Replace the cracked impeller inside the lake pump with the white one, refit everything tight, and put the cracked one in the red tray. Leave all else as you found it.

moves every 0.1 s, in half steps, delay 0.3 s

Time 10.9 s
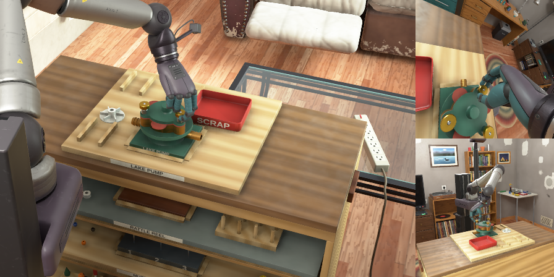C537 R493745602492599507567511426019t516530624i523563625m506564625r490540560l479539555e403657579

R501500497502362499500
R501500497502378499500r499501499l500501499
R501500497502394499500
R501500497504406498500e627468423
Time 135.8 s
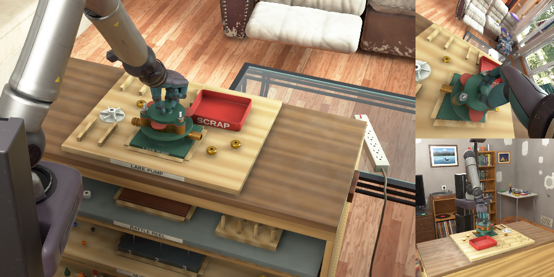C537 R484749612504600506554493584018t515529624i523561625m507562625r490541558l479541552e446627534

R502480495
R502462495
R501448493r500502499
R501438493
R501442493
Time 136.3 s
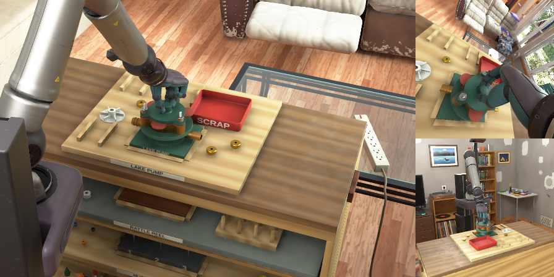C537 R484747612503600506554493584018t515529624i523562625m507562625r490542556l478541551e446626533

R502458495
R502478495
hold
R504498494
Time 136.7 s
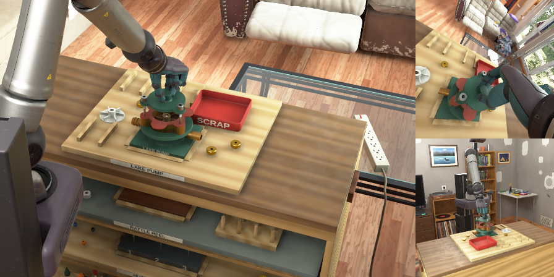C537 R483738612504600506554493584018t515529624i523562625m507562625r490543556l478541551e439623530

hold
hold
hold
R492492520
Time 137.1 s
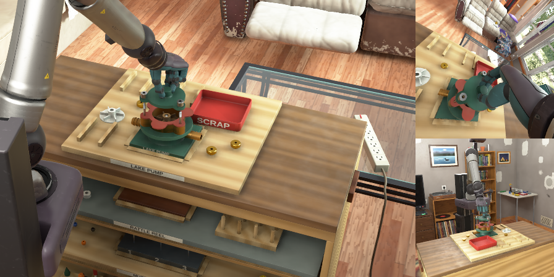C537 R483736612504600506554493584018t515529624i523562625m507562625r490543556l478541551e437622529

R482484549
R472478579
R465478591
R461478597
R460482600
